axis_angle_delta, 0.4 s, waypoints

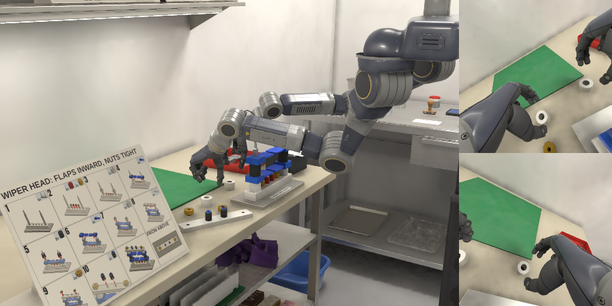R 643 -32 973, 2 18 -98, 99 -16 -1, 52, tips 15 13 124, 24 81 126, 6 80 125, -10 40 66, -21 39 60. L 620 132 966, 0 -19 -98, -100 1 0, 52, tips 15 -13 125, 24 -80 126, 7 -80 125, -10 -41 66, -22 -40 59. Base. Camera -304 1421 1509, 53 -80 -28, -83 -55 0

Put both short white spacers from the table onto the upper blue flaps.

right position: 0.9 0.7 -4.4; rotation: -0.25 -0.55 -0.80 1.0; gripper: 5.2; thumb: 0.0 0.1 0.0; index: 0.0 0.0 0.0; middle: 0.1 -0.1 0.0; ring: 0.0 0.0 0.0; little: 0.0 0.0 0.0
left position: 0.9 0.8 -3.7; rotation: 0.97 -0.09 0.24 0.8; gripper: 5.3; thumb: 0.0 -0.1 0.0; index: 0.0 0.0 0.0; ring: 0.0 0.0 0.0; little: 0.0 0.0 -0.1
base: 0.0 0.0 0.0
